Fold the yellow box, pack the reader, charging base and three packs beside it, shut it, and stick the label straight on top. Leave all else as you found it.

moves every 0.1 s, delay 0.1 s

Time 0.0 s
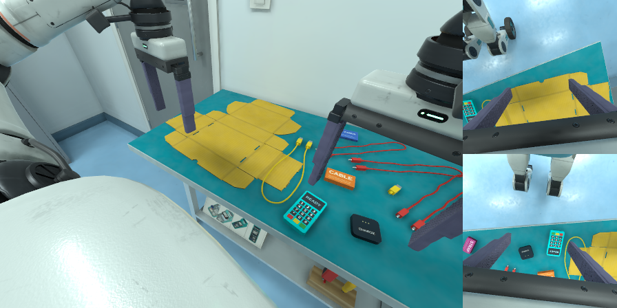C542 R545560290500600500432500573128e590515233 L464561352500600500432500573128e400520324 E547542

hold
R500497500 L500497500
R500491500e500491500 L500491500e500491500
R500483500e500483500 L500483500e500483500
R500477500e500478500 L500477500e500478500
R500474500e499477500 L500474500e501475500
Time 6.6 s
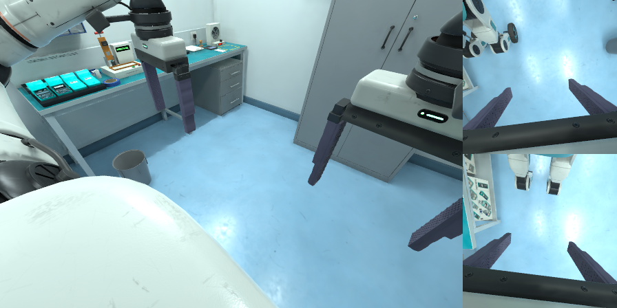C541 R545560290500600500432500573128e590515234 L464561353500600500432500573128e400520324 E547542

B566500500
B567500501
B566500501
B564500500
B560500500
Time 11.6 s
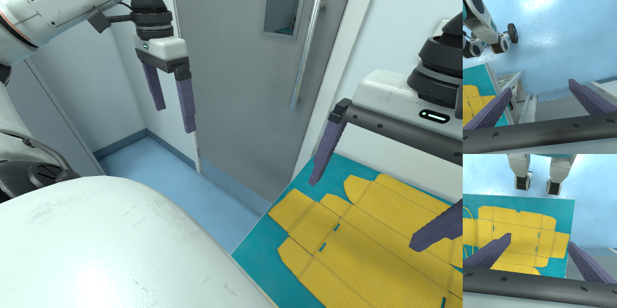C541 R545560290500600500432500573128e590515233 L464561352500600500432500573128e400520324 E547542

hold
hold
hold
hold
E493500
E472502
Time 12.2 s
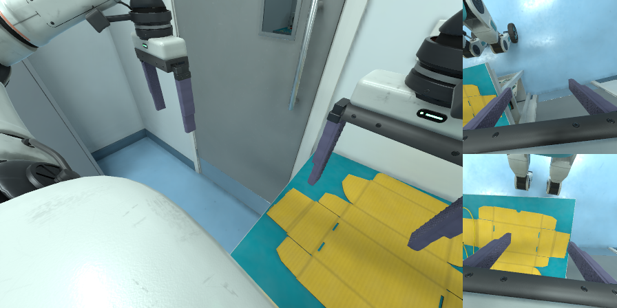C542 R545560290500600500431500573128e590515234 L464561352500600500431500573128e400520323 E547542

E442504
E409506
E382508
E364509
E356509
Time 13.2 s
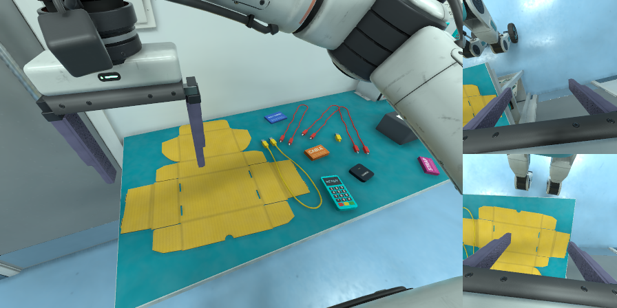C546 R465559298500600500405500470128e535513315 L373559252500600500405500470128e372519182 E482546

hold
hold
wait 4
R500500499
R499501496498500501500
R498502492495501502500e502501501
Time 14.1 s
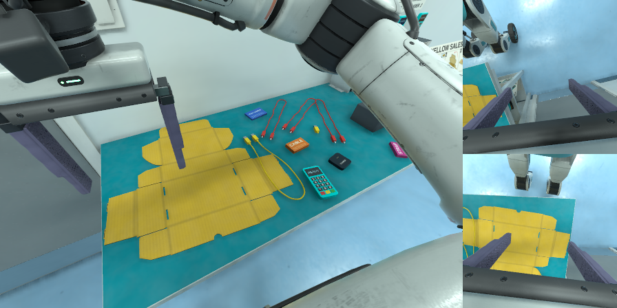C546 R462559297500600500406500466128e531513316 L373559247500600500406500466128e374518177 E480546

R496502488493502502500e503500501
R495502483491503503500e504501502
R494502477487504504500e506503503
R493500473484505504500e508505504
R491496469481507505500e508504504
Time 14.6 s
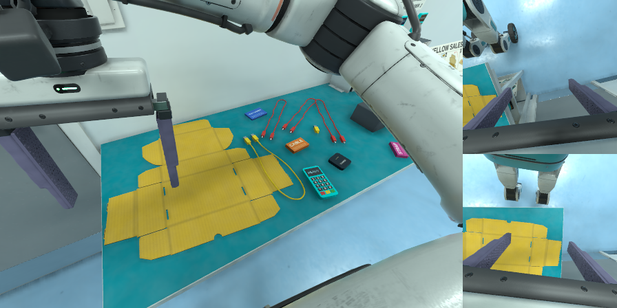C546 R459560287493598481405488472128e534514318 L373559247500600500406500466128e374518177 E480546

R490492465478509505500e509503504
R488487463476511505500e512506505
R487481462473513504500e512507505
R485473464470515503500e513507505
R482465468467517502500e514507505
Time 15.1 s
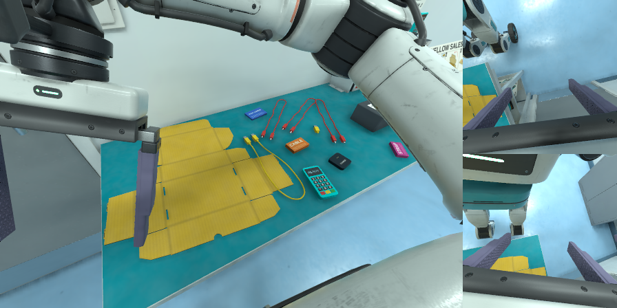C546 R453552267478580444403474502128e540517320 L373559247500600500406500466128e374518177 E480546

R480458475464519501500e515507505
R477453485462522499500e516508505
R474449497460524496500e517510505
R472448511459525494500e518512505
R470450527457526492500e518510504
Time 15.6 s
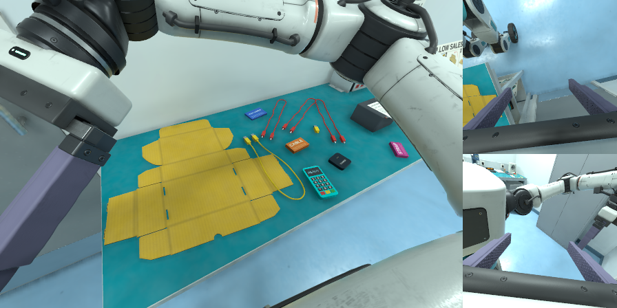C546 R440528259449530419415497553128e549521322 L373559247500600500406500466128e374519177 E480546

R470457542455527489500e519509503
R471468556454529486500e520511503
R474483566454529484500e519510502
R478500571453528482500e518508501
R483519569454527479500e515505500
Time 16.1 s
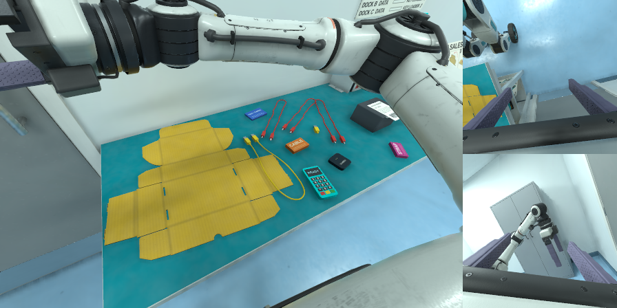C546 R425510287413489452459569559128e559525323 L373559247500600500406500466128e374519177 E480546

R491535563456526477500e514504500
R499549552458525476500e513503500
R507560539461524475500e509498499
R515571525463522473500e509498499
R523572514466521473500e506497499
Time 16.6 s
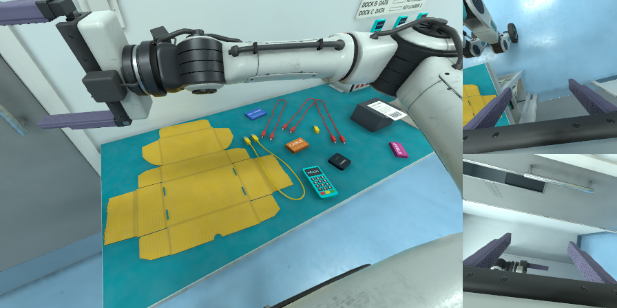C546 R424536316401515500515599491128e565525323 L373559247500600500406500466128e374519177 E480546

R532573503470519472500e505492498
R541571495473519471500e504491498
R548567488476518471500
R553560483480517471500
R557553480483516472500
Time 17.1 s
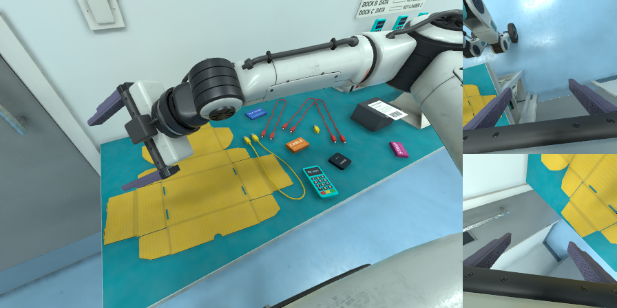C546 R445575314426566511544560433128e568522322 L373559247500600500406500466128e374519177 E480546

R560545479486514473500
R560536479488513474500
R558529480490512476500
R554522481492510478500
R550516483494508480500
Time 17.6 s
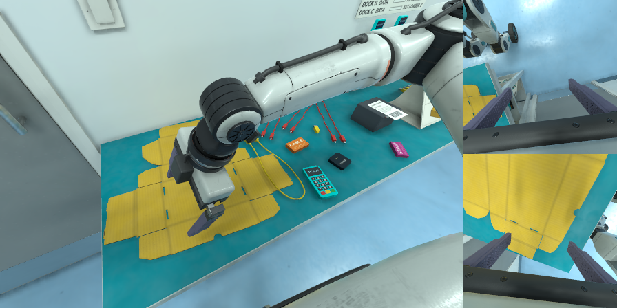C546 R478596302468595506542519411128e570519321 L373559247500600500406500466128e374519177 E480546

R543510486496507482500
R536506488497506485500
R529504491497504488500
R521502494498502491500
R513501496499501494500
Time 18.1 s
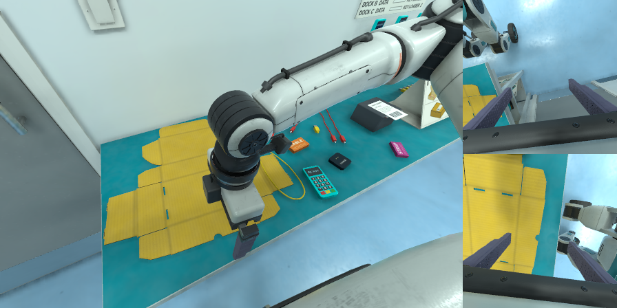C546 R499600295496600500534502406128e571517321 L373559247500600500406500466128e374519177 E480546

R506500498
hold
hold
R499500500
hold
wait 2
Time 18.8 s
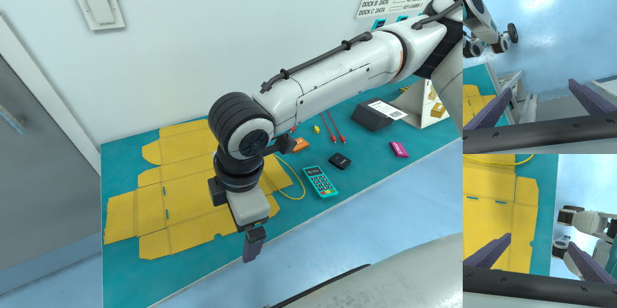C546 R502600294500600500534500406128e570517321 L373559247500600500406500466128e374519177 E480546

L500501501500501499500
L501505504501503498500
L502510509503505497500
L503515514504507495500
L506519518505511493500
L509523524507514491500
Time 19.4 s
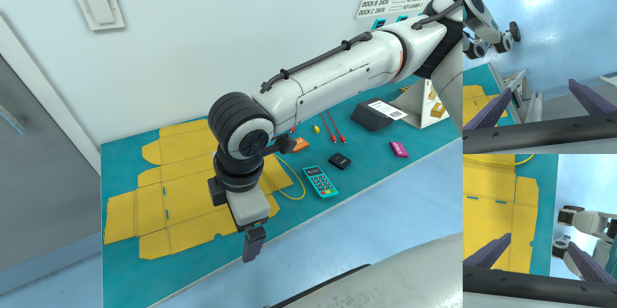C546 R502600294500600500534500406128e570517321 L374564252507600504403508475128e371526180 E480546

L513526530508516491500
L517529535510518491500e492534519
Re500503501 L523531540511521490500e495527520
L529530544512523491500e496529528
R500501500500501500500 L535528549514524491500e498533533
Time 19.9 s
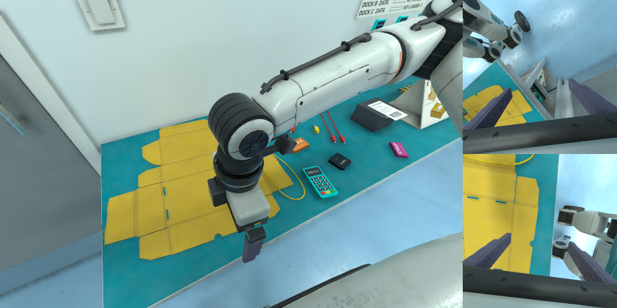C546 R502601295500600500534500406128e570518321 L384580271529595515405527514128e368545192 E480546

L540526552515523491500e501532536
L544523554514520492500e505532542
L548519556513518494500e508527546
L551516556513518495500e511521548
L554513553513518496500e514516549
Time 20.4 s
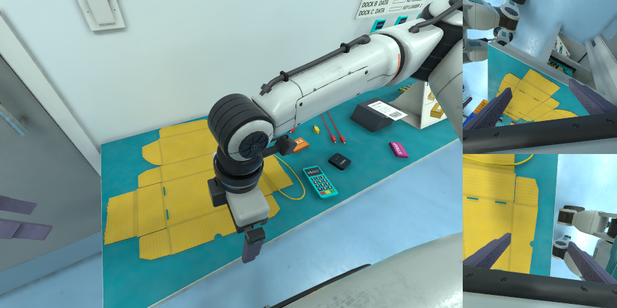C546 R502601294500600500533500406128e570518321 L408593300550584521425531558128e372561218 E480546

L556510549512517498500e517512549
L557508545511516500500e519507548
L557506541511516502500e521503545
L554504536510514503500e522498542
L549502531509512503500e521495537
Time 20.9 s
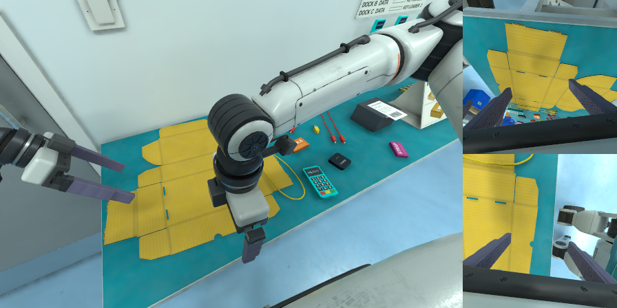C546 R502601294500600500533500406128e570518321 L440598325558579519450517585128e383563245 E480546

L542501526508510503500e520493532
L535501522506507504500e519493526
L529501518505505504500e517493522
L522500514505504503500e513493517
L515500510503503502500e509495511
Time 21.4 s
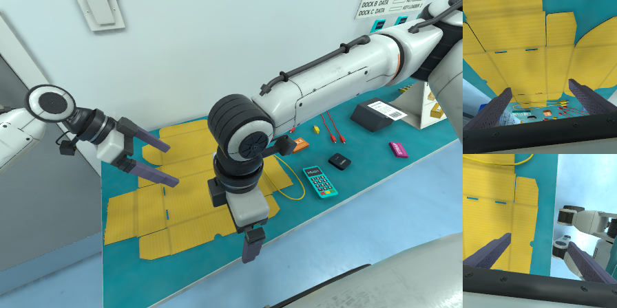C546 R502601294500600500533500406128e570518321 L461599338555581518464503593128e393559259 E480546

L509500506502502502500e506496507
L504500503
hold
R500500500
hold
R500500500500500500460 L500501500500500500460
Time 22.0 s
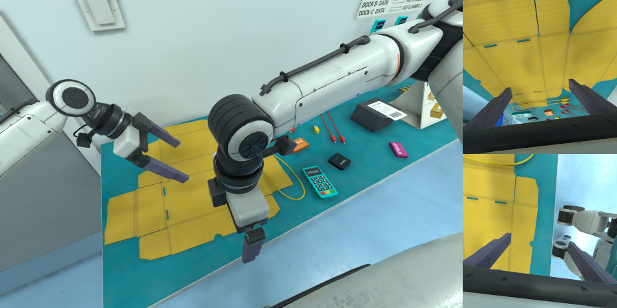C546 R502601294500600500533500406128e570518321 L464598340554582519467500594128e395558262 E480546

R500504500500500500460 L504509501500500500460
R500509500500500500460 L509520502500500499460
R500512500 L512526504
R500512500500500500460 L513528504
R500513500500500500460 L513528504500499500460
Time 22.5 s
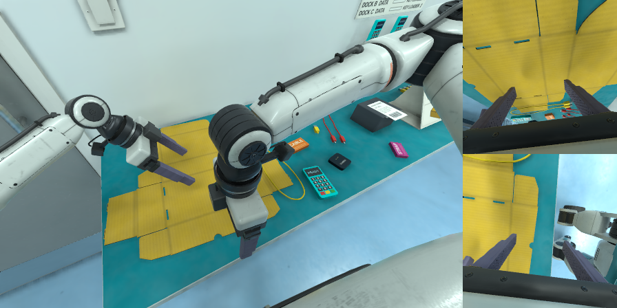C546 R502606294500600500533500406088e569521322 L469609342555582519467500594088e399564262 E480546

R500513500500500500460 L512527504500499500480
R500512500500500500460 L508522503
R500512500500500500460 L503515501
R500512500500499500460 L500511500
R501512500500499500460 L500511500
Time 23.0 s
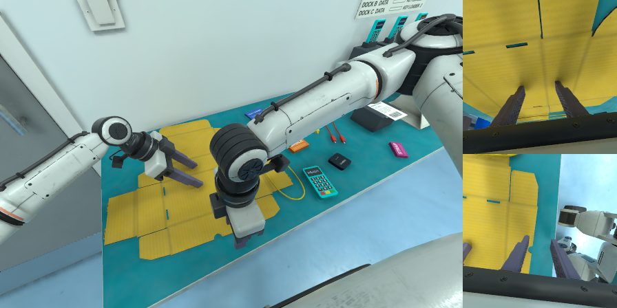C546 R502613294500600500534500406046e568525323 L473619343555581520466500594068e402568263 E480546

R500513501500500500460 L500512500
R500513501499500500476
R500514502
R500515502
R499511501
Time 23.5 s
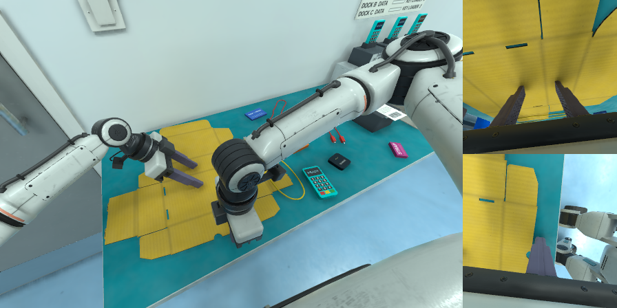C546 R502620295501600499534499406000e567530324 L473619343555581520466500594068e402569263 E480546

R499504501
R499501504
R498501507
R497501510
R497501510
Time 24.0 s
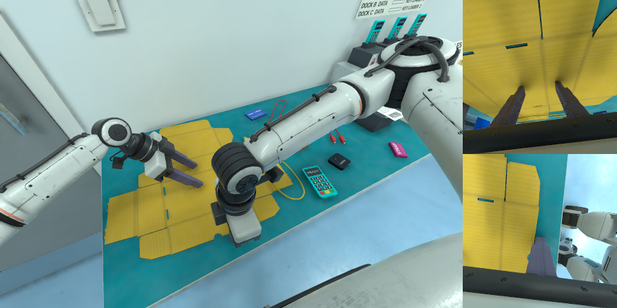C546 R501621296500600499534499406000e567531324 L473619343555581520466500594068e402569263 E480546

R497501508
hold
R497499508
R497495508
R497492508502501501500
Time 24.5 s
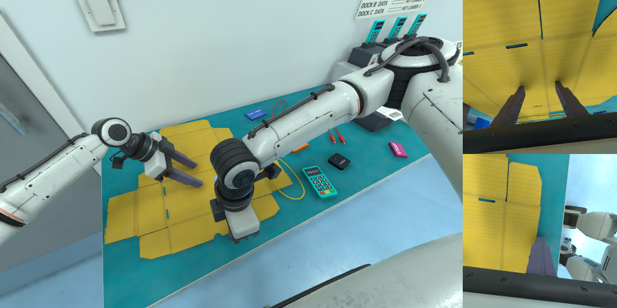C546 R501620297501600498534497406000e567530324 L472619344555581520466500594068e402568263 E480546

R497490507e501490499
R497487508
R496486509
R495485511
R494484514
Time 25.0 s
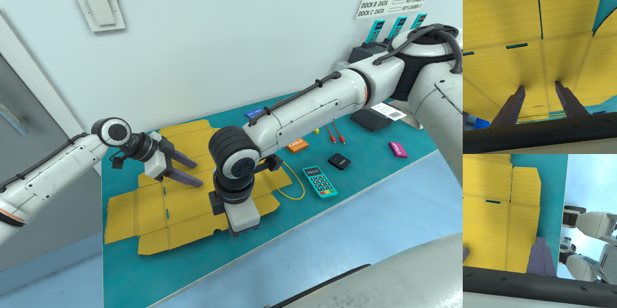C546 R501614298501600498534497406000e568526323 L472619344555581520466500594068e402568263 E480546

R493484516
R493485518
R492488521
R491491523
R490496527
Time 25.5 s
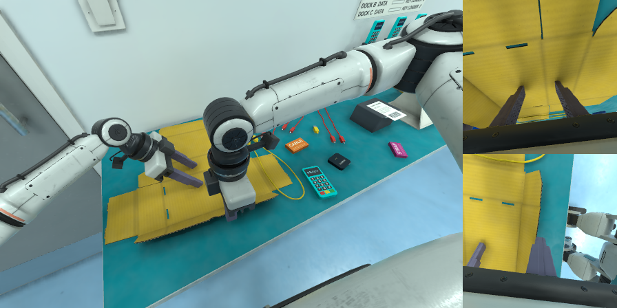C546 R498606305501600497534497406000e569523323 L472619344555581520466500594068e402569263 E480546

R489501529
R490507528504500502500
R491510526508500503500e497499500
R493513523507500502500
R494515520504500501500
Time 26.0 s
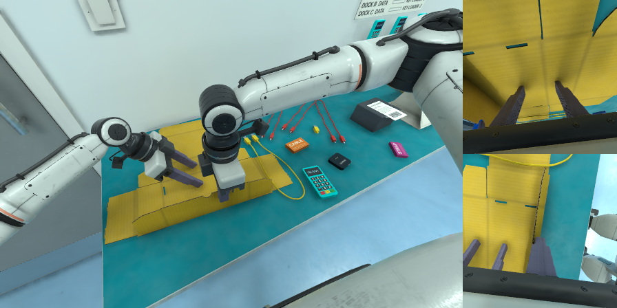C546 R493608318498600505534506406000e567523323 L472618344555581520466500594068e402568263 E480546

R495516516
R497515511
R499512506
hold
hold
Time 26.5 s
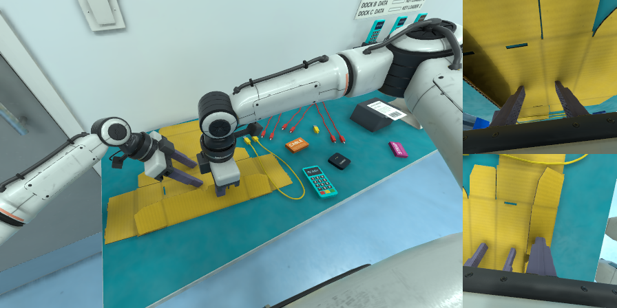C546 R492612323497600507534508406000e566526324 L472618344555581520466500594068e402568263 E480546

hold
hold
R502502498
R503497495
R505492489
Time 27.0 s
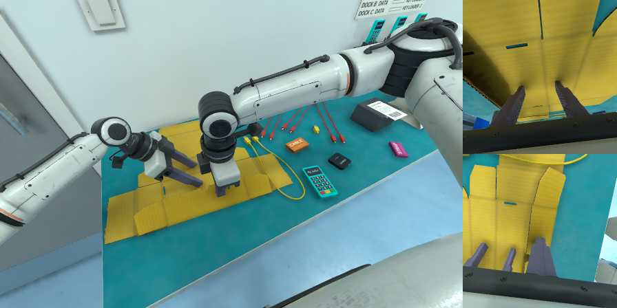C546 R492611321497600508534508406000e566525323 L473618344555581520466500594068e402568263 E480546

R507488483
R508489480498500499500
R507490481497500499500
R504483488496500499500e504490498
R502477496496500499540e502486497
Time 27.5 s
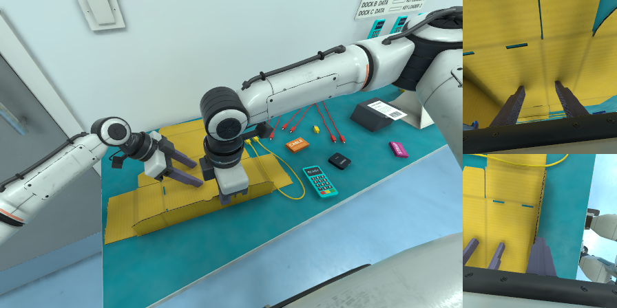C546 R495604312499600504534504406000e569521322 L472618344555581520466500594068e402568263 E480546

R500483501497501499540
R500494502498500499540
R499499502498500499540
R499502502499500500540
R500513501499500500529
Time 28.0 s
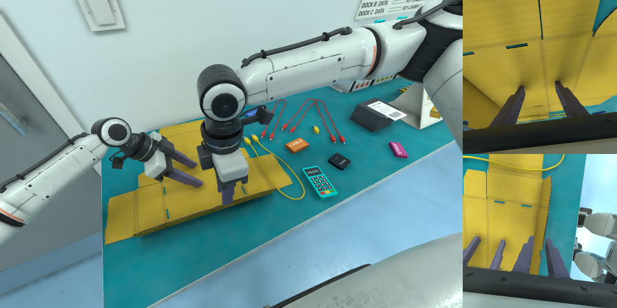C546 R495600312500600501534501406044e569519322 L473619344555581520466500594068e402568263 E480546

R500526502
R498530507
R496526511
R498515508
R499505503
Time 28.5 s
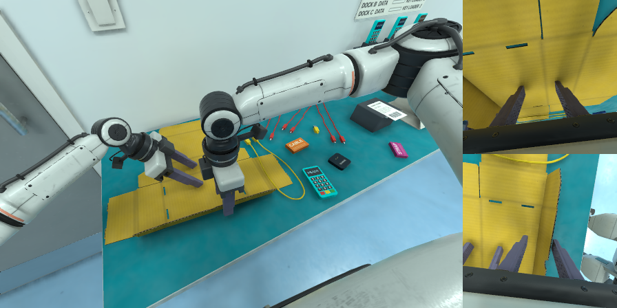C546 R494612315500600500534500406055e567526323 L473619344555581520466500594068e402568263 E480546

hold
R500501501500500500460
R500501501500500500460
R500501501500500500460
hold
R500501501500500500460
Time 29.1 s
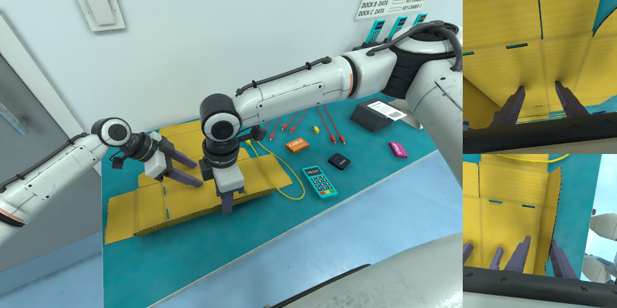C546 R494612315500600500534500406020e567526324 L472619344555581520466500594068e402568263 E480546

R500501502500500500480
hold
hold
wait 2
L500502498
R499501498 L498493497
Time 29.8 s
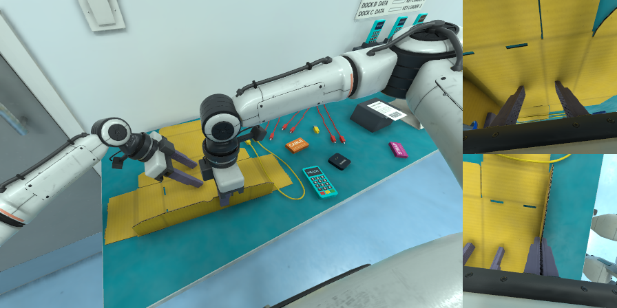C546 R494612315500600501534501406002e567526323 L472619343555581520466500594068e402568263 E480546

R490501494499499500500 L486491491e486493493
R479501488 L473494486500498500500
R473501486500498500500 L467499482500497500500
R474501486500497500500e471498500 L467500482500498500500
R475501486 L467500482500499500500
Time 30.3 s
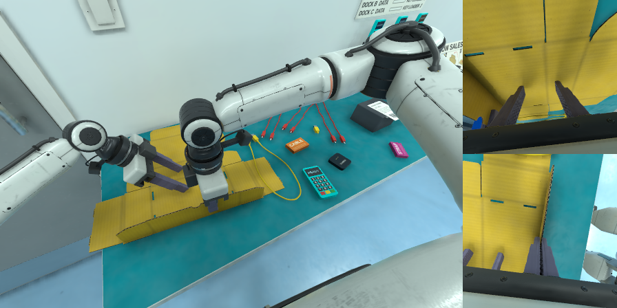C546 R484612310500600501535501406002e556526324 L459616335553582522463500593068e391567253 E480546

R474501486499497500500 L469502483500498500500
R475501486499497500500 L481511489
R477501488500497500500 L494519497
R486501493 L500515500
R489501496
